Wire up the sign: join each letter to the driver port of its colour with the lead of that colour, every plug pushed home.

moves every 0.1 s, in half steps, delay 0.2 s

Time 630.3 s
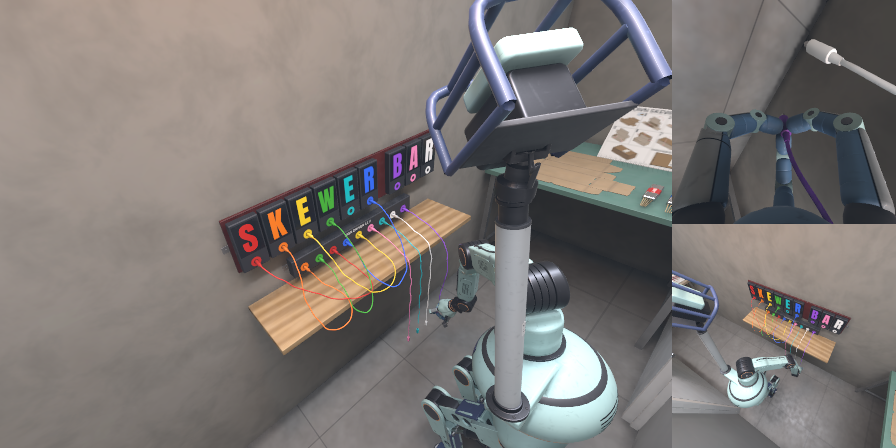C534 R593834517463581545449441563007t500490631i510506631m490505632e608698470

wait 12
Rm525488476
hold
hold
hold
hold
hold
hold
hold
hold
R501484496497504504500i475489476m526488473
R499466492493508507500t500515488i474488474m527487472
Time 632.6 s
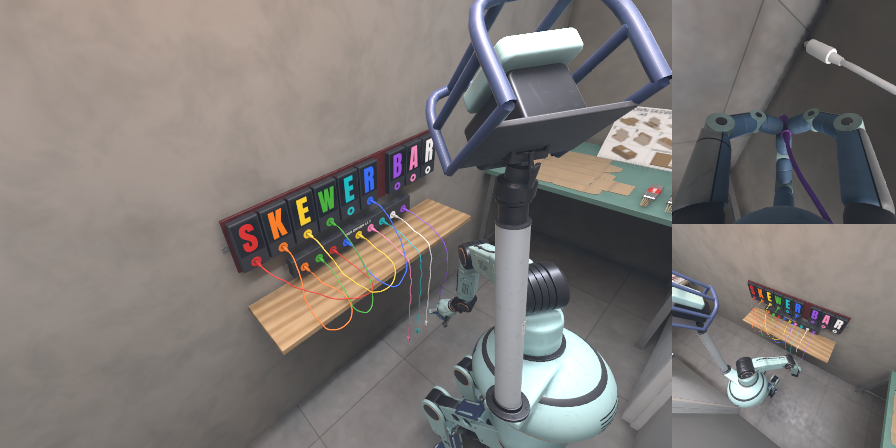C534 R593834517463581545449441563007t500490631i510506631m490506632e608698470

R500440486487512514500
R501416480485516520500m527487471
R500402476484520524500
R500396474484520526500
R500394474483520528500
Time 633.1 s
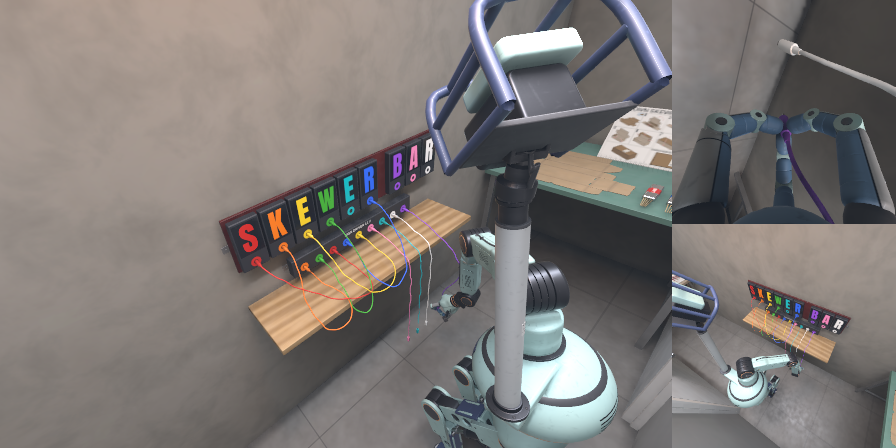C534 R594821514459581543461442572007t500490631i510506631m490506632e609684476

R500394474483522528500
R500392474483522528500
R500394474485522528500
R500392474485522528500t500518485i474485474m527485473
R500392474485522530500
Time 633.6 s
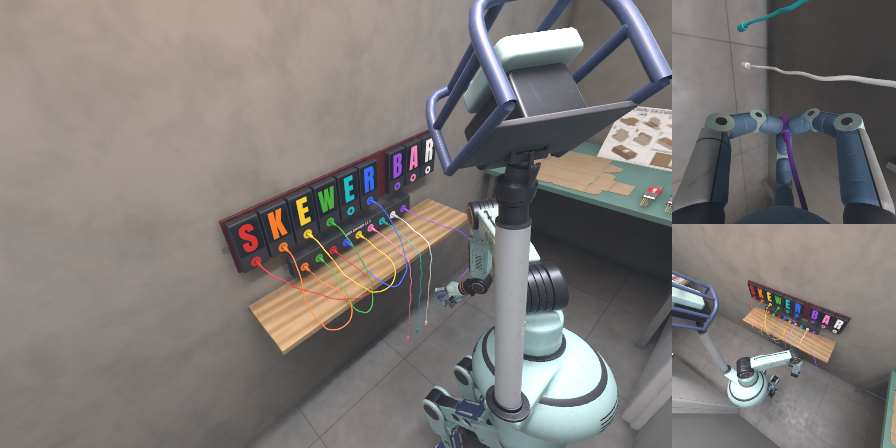C534 R594795507450577541488447584007t500490631i510506631m490506632e614658480

R500392474487522530500
R501394472487522530500
R500396474487520530500
R498396475487520528500
R497396481487522528500
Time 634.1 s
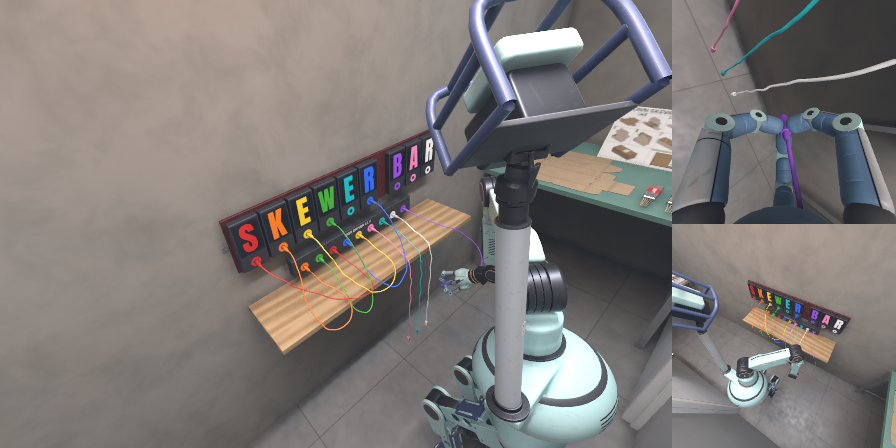C534 R594763499440567544522461590006t500490631i510506632m490505633e620635478

R496400489487522528500
R494402499485522528500
R493402507486524526500
R492402511486524526500
R492400513486524526500
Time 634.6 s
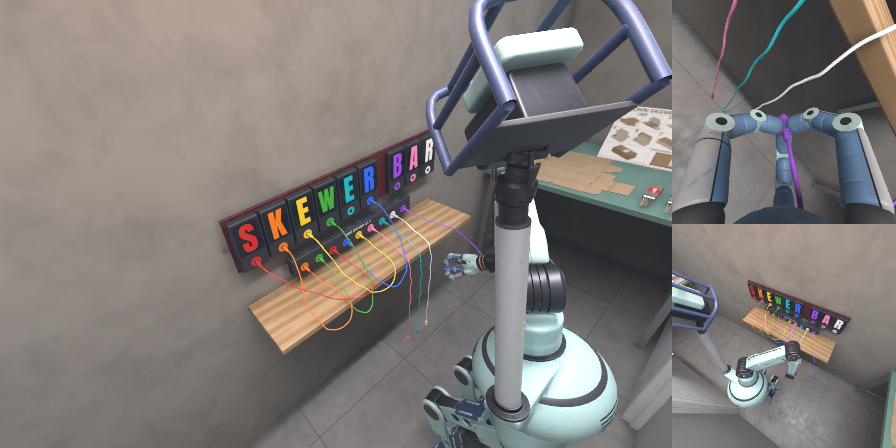C534 R593737495434557549546479586006t500490631i510506632m490505633e622613469

R490396512487522526500
R490398512489520529500
R490394512489520529500
R490394512491520529500
R492396513493518529500
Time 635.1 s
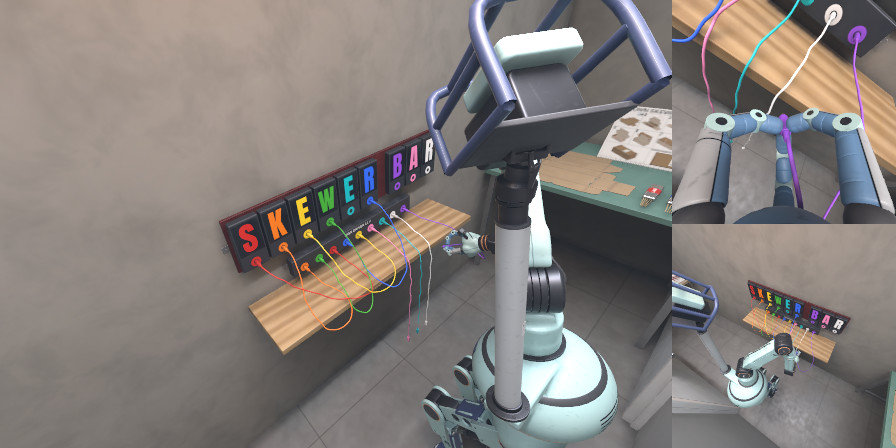C534 R590709498433548557566504575006t500490631i510506632m490505633e617591456

R491396515493516529500
R489394514493514531500
R487398516493512531500
R481418527493510529500
R470440544493510531500
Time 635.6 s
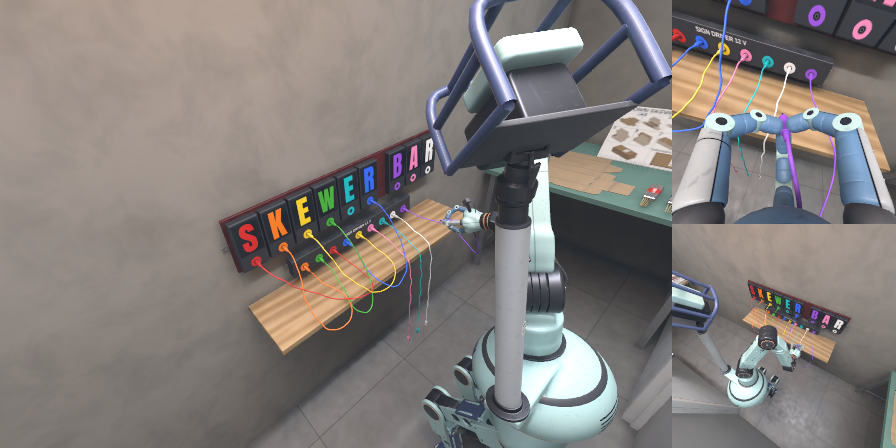C534 R588680502432535565574529561006t500490631i510506632m490505633e609575436

R455470563490510533500
R444494578490510533500
R439506587490510533500
R439512587488510533500
R439512583488510533500
